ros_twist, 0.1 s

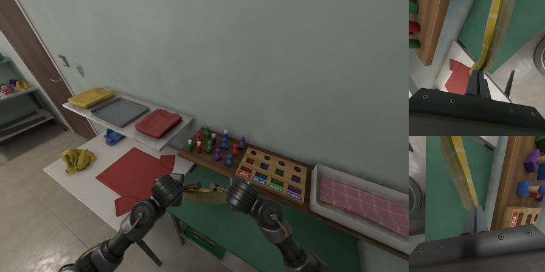R 469 -116 1036, 53 -4 -85, 84 -6 53, 2. L 485 102 1036, 53 -4 -85, -85 7 -53, 3. Base. Head 0 41. Camera 134 0 1641, 75 0 -66, 0 -100 0

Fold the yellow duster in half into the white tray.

right_twist: {linear: {x: 0.000, y: 0.000, z: 0.000}, angular: {x: 0.00, y: 0.00, z: 0.00}}
right_gripper: {position: 0.004}
left_twist: {linear: {x: 0.000, y: 0.000, z: 0.000}, angular: {x: 0.00, y: 0.00, z: 0.00}}
left_gripper: {position: 0.004}
cmd_vel: {linear: {x: 0.000, y: 0.000}, angular: {z: 0.00}}
head: {pan: 0.00, tilt: 0.00}
